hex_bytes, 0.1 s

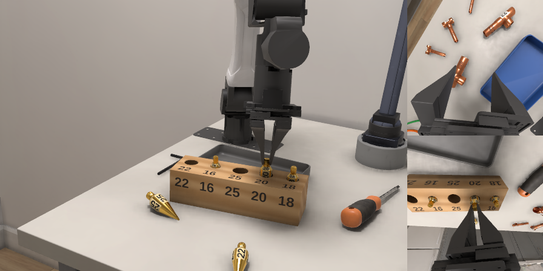R 113 336 822, -3 97 -24, 99 0 -11, 9. L 495 314 570, -44 88 -19, 6 23 97, 75. Camera 1227, 1 34 94, 100 -3 0

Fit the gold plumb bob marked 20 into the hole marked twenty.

8028008097F87FC800FFF800800800800800800000
